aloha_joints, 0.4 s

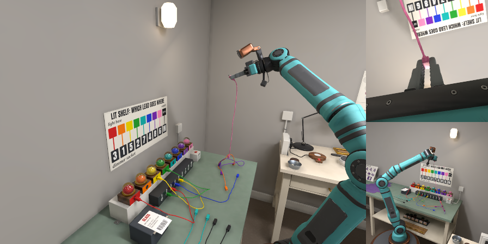R joints 34 -23 84 49 70 -46, 485 -95 624, 89 26 -38, -28 96 0, 12. Camera 6 828 681, 64 -71 -29, -74 -67 1
[0.594, -0.396, 1.465, 0.858, 1.222, -0.802, 0.11]

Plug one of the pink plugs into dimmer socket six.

[0.570, -0.341, 1.301, 0.814, 1.280, -0.703, 0.00]
